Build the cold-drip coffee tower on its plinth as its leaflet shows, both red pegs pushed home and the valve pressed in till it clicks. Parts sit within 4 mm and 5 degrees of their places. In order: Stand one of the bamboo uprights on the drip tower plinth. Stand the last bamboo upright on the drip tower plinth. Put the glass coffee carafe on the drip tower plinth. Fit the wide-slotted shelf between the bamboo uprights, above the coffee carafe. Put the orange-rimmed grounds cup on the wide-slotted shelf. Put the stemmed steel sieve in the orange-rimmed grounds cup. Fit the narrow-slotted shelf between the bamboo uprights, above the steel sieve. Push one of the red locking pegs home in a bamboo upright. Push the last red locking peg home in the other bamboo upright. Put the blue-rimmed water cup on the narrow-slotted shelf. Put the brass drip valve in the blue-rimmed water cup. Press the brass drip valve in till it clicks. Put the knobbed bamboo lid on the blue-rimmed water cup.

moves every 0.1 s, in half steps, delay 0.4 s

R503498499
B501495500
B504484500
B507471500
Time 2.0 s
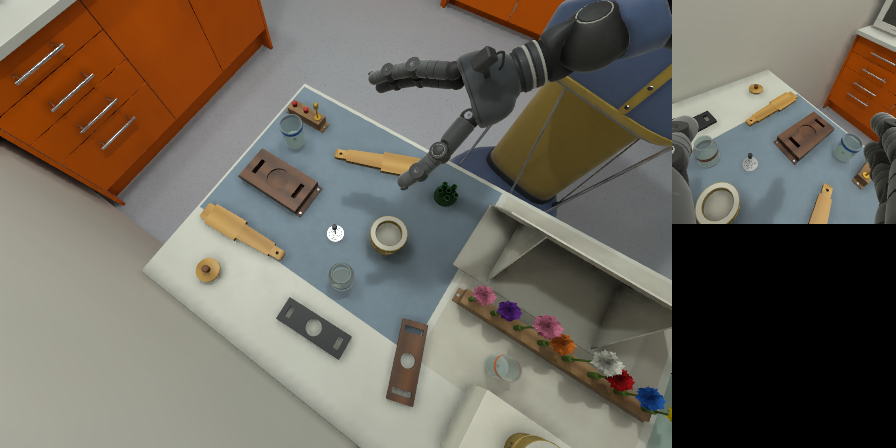C570 R519610333414549488480490597152t500408677i515590678m485590678e557470366

B509461500
B510457500
B510461500
B507471500
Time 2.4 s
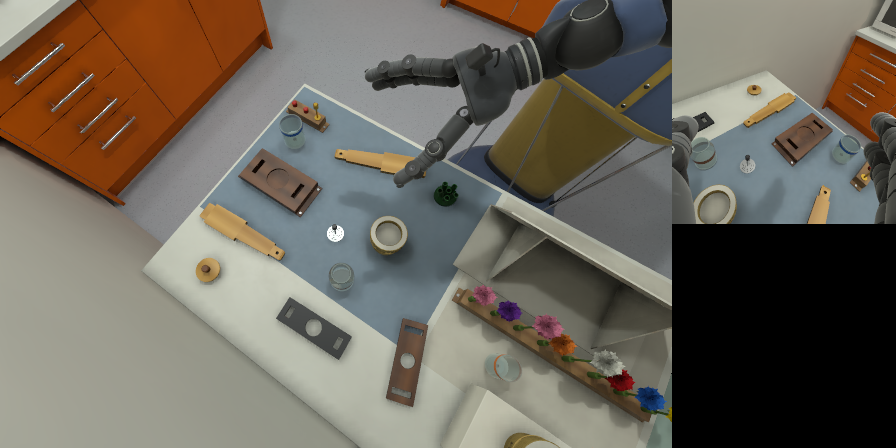C570 R515609336413549488480489597152t500408677i515590678m485590678e551470370

R512494495 B503486500
hold
hold
hold
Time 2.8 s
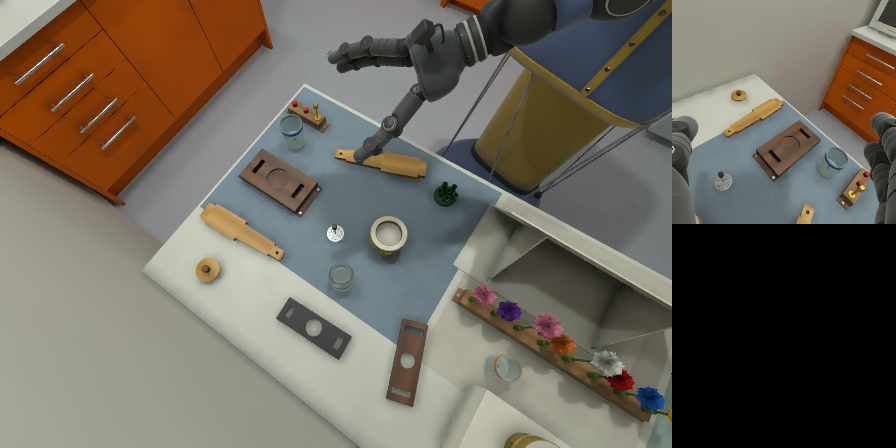C570 R500610347414549487480490597152t500408677i515590678m485590678e538470379

hold
hold
hold
hold
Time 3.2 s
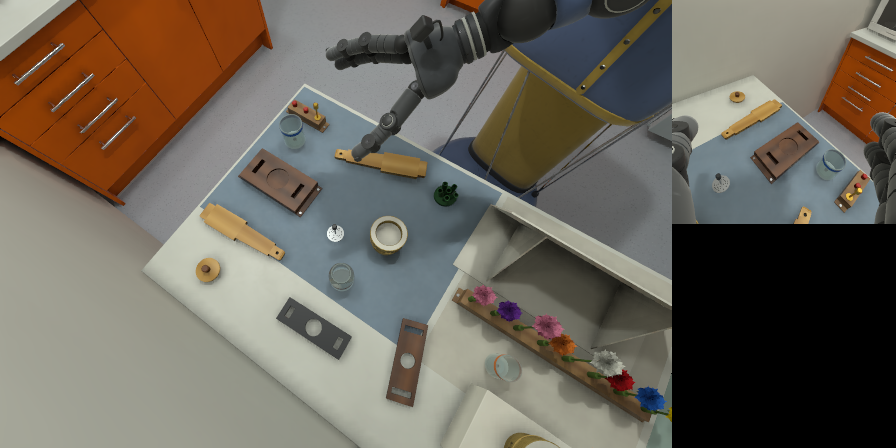C570 R501609346414549488480489597152t500408677i515590678m485590678e538470379

R505496498
hold
hold
hold
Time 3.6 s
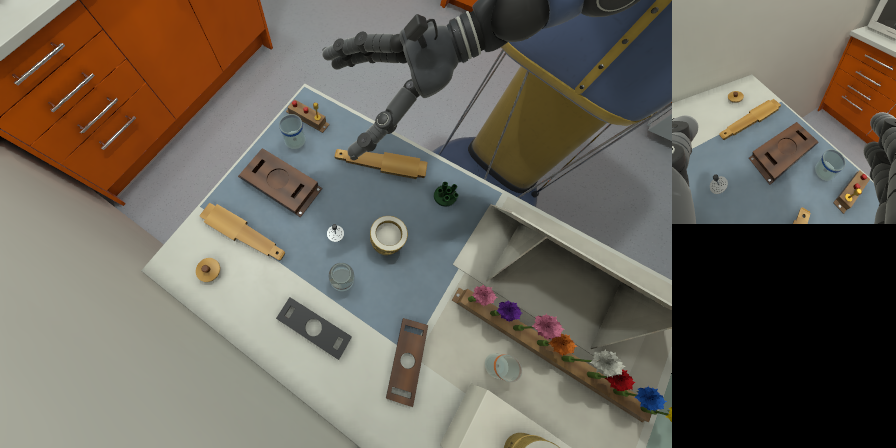C570 R500610347414549487480490597152t500408677i515590678m485590678e538470380

hold
hold
hold
hold
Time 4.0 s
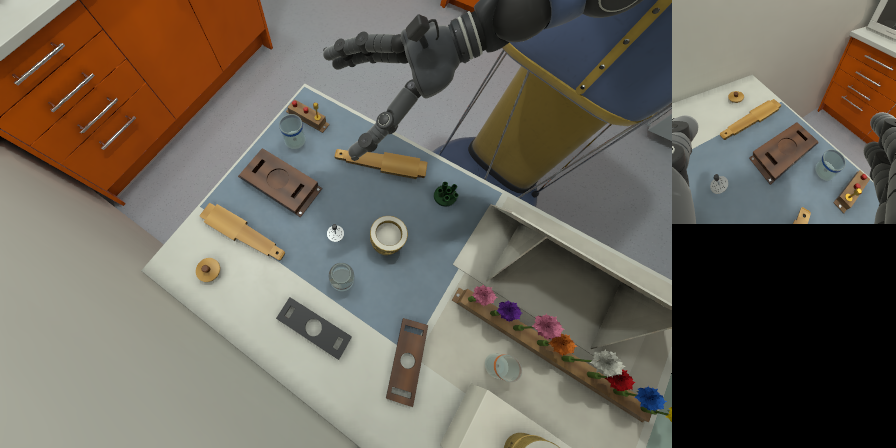C570 R500610347414549487480490597152t500408677i515590678m485590678e537470380

hold
R502498501499500493500t500503500i500497500m500497500e488490525
R502498501499500486500t500512500i500489500m500489500e476478555
R503500504499498477500i500488500m500488500
R505504507499496469500t500510499i500489499m500489499
R504508509497498464500t500508499i500490499m500490499
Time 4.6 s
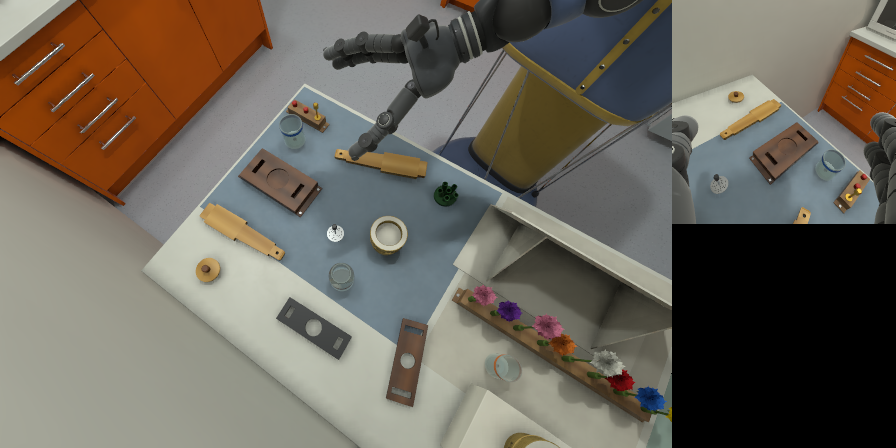C570 R500610347414550488480490597152t500409677i515590678m485590678e537469381

R506512510496498463500t500507500i500489500m500489500
R508516509497500461500t500506500i500488500m500488500e405522637
R511522513497502461500t500506500i500488500m500488500
R514532520495504460500t500507500i500488500m500488500
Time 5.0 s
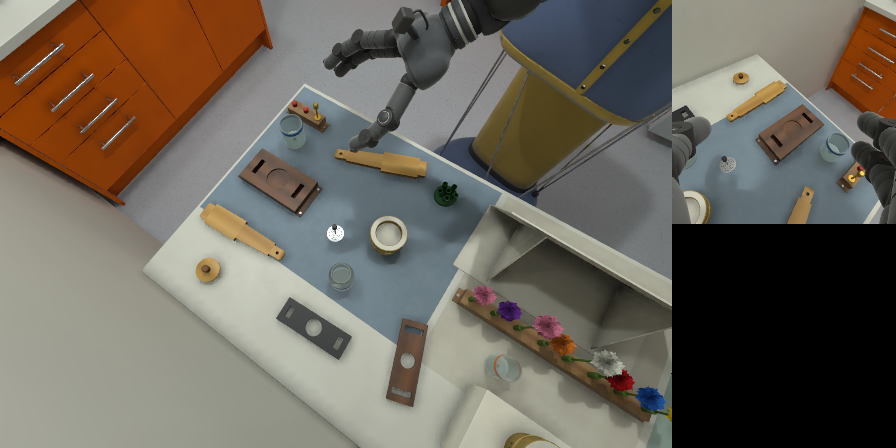C570 R500611348426566486478495597130t500423677i515575678m485575678e523465403

R516544525493508459500t500508500i500488500m500488500
R521560532493514464500t500508500i500488500m500488500e419564578
R528576536492518470500t500509500i500488498m500488498e432566544
R536590538492522477500t500509500i500488492m500488492e438566509
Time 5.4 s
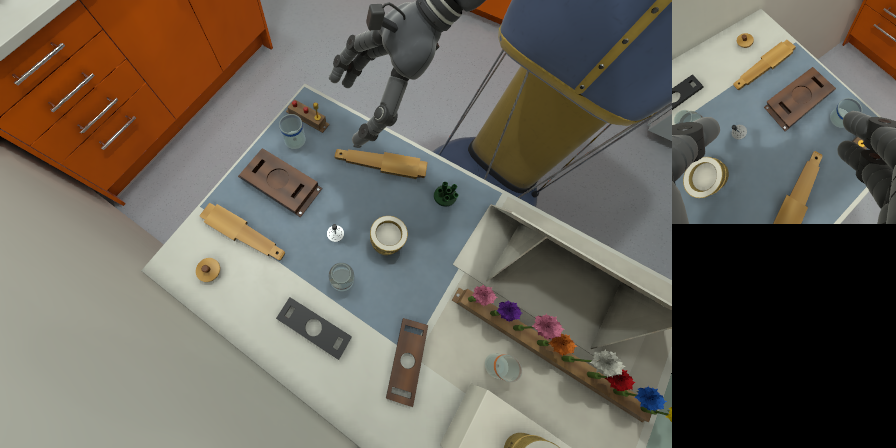C570 R503617351446583484479505598107t500431677i515560678m485560678e506471428

R536596538495524481500t500510500i500488487m500488487e443568486
R534598533498524478500t500510500i500489485m500489485e445572480
R529600530502522476500t500510498i500496493m500496493e442582488
R525602525507518472500t500512490i500497494m500497494e437592501
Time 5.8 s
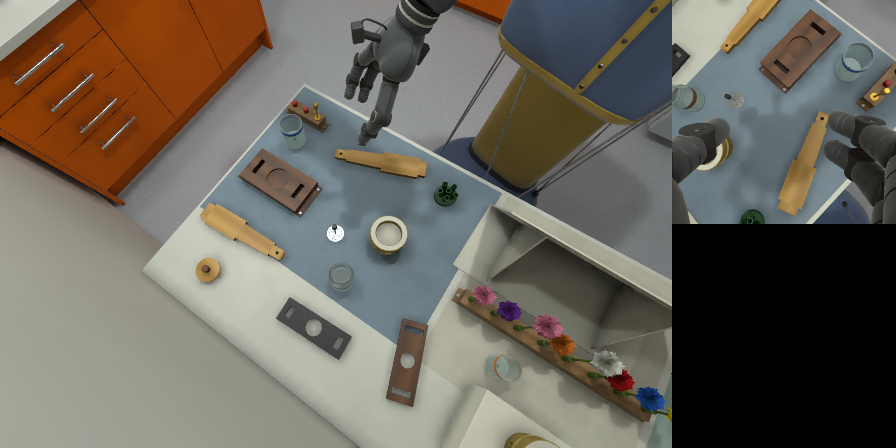C570 R508633358463592485494514599082t500441677i515545676m485545676e492484437

R520602522510514469500t500512485e436600512
R514596515511512467500t500511487i500501500m500501500e442598518
R509588508509508471500t500508498i500497498m500497498
R505568503507506479500t500496505i500500499m500500499e453592522
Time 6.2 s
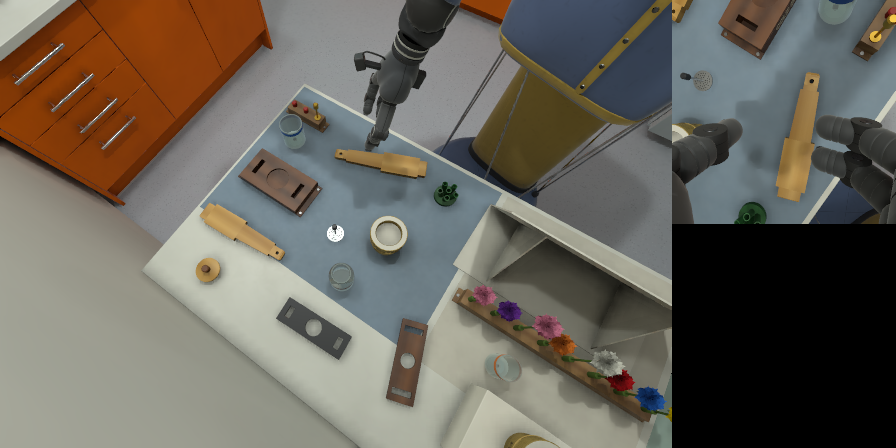C570 R514655365477597491512512598059t500454674i515535663m485535663e481499432

R504544500506504485500t500499501i500499499m500499499e459584528
R503522499t500501495i500499500m500499500e473556524
R504506500t500508495i500495499m500495499e487526515
Rt500501495i500501500m500501500e496506511
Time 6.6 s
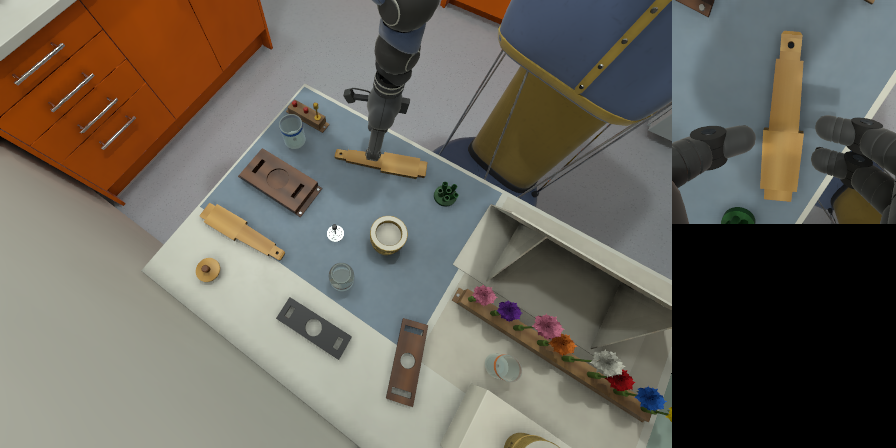C570 R517674367496600499520502598047t500464665i515533660m485533660e471518434

Rt500499497
hold
hold
R502496501
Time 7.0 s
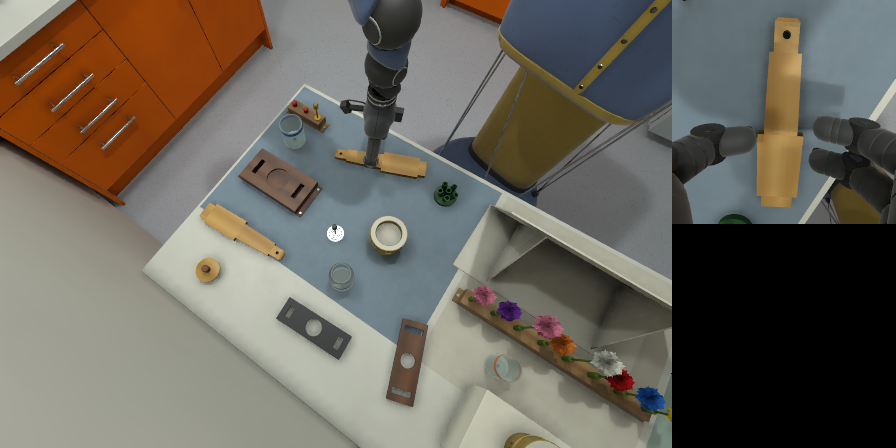C570 R517677368500600500521500598042t500467661i515531659m485531659e467525437

R503494499
hold
hold
hold
R503512499e487530511
